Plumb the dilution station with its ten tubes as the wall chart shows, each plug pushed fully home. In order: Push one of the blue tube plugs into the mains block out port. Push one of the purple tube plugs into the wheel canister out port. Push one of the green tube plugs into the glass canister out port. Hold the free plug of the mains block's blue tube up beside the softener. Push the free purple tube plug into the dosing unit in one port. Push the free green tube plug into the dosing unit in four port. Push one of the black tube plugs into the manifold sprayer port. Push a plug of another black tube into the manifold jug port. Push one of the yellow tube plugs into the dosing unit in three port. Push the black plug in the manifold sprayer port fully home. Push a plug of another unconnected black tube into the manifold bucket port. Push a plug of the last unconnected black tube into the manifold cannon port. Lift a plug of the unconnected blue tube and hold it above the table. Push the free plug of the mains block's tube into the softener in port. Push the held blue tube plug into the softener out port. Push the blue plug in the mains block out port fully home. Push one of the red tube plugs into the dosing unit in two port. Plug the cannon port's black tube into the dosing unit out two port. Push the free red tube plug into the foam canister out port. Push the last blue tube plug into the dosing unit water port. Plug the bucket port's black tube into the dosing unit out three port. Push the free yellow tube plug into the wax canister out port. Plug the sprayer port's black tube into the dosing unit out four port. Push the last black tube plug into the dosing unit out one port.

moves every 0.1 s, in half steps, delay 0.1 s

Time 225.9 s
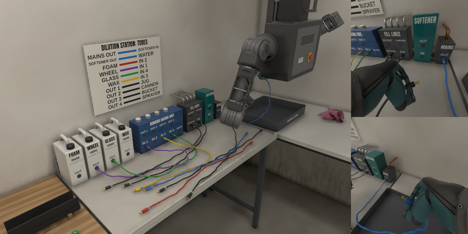C523 R658628718485589456425519564002t521536606i518559607m506546563r490544556e746529687 L586676645520589541597489477002t518465606i519442608m507455563r490456556e565623536

L435494491499462492500e500500498
Rt500509495i502491495 L435494491499462492500
L435494491499462492500
L437492491499462490500
L437492491499464490500
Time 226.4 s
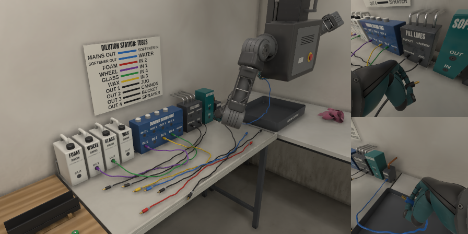C523 R658628718485589456425519564002t521536606i518559607m506546563r490544556e746529687 L568674643512588546597480512002t519465605i519442608m507455563r490456556e566623535

L435492491499464490500e499504510
L435494491499462492500e500504514
L435494493499462492500e502506518
L437494493499462492500e502506520
L437492491499462490500e500506522
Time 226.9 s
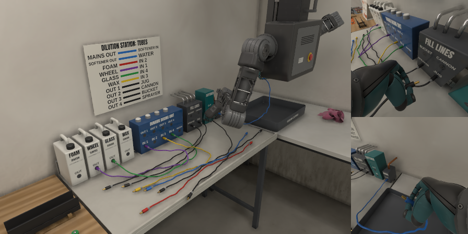C523 R658628718485589456425519564002t521536606i519559607m506546563r490544556e746529687 L550672641504587549585472544002t519465605i519442608m507455563r490456556e566624538

L435492491499462490500
L439494497499468492500
L448496504499474494500
L457502515500484496500
L468508522
